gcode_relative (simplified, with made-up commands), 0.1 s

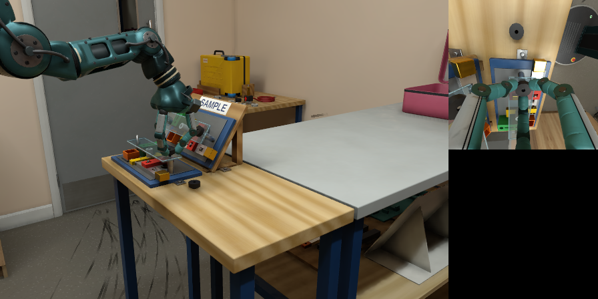R 547 97 926, -10 5 -99, -91 40 11, 22, tips 0 -19 152, 17 10 152, -17 10 152. Base. Camera 173 -719 1192, 52 80 -29, 84 -55 -1

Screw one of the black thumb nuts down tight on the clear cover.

G91 G1 X-0.1 Y0.8 Z-0.7 A0.3 B0.1 C-11.8 S6.8
